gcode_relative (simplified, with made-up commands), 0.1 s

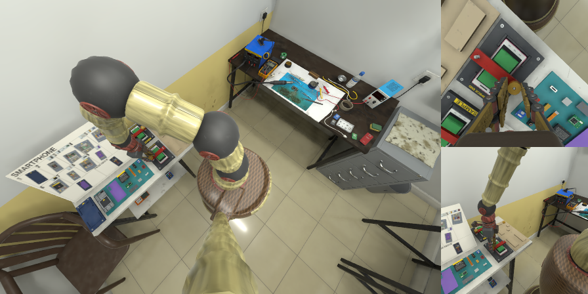R 505 125 884, 0 0 -100, -49 87 0, 25. Camera 5 144 1736, 18 -32 -93, -87 -49 0

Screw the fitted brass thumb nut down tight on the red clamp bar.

G91 G1 X0.0 Y0.0 Z0.0 A-0.1 B0.1 C7.2 S39.9
